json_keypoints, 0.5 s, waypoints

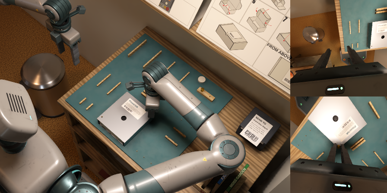R 518 -105 69, 0 0 -100, 80 61 0, 18. L 437 250 185, 0 0 -100, 0 -100 0, 72. Base. Camera -27 -510 1331, 40 32 -86, 67 -74 3
{"right": {"points": [518.5, -105.4, 189.2, 502.7, -116.5, 69.3, 533.2, -93.3, 69.2]}, "left": {"points": [437.3, 250.5, 305.3, 436.9, 204.4, 185.4, 436.7, 296.2, 185.2]}, "base": [0.0, 0.0, 0.000]}

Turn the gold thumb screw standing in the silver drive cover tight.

{"right": {"points": [518.2, -105.2, 189.6, 524.3, -123.0, 69.6, 511.6, -86.9, 69.7]}, "left": {"points": [438.3, 250.1, 305.8, 438.0, 204.0, 185.8, 437.8, 295.8, 185.7]}, "base": [0.0, 0.2, 0.001]}
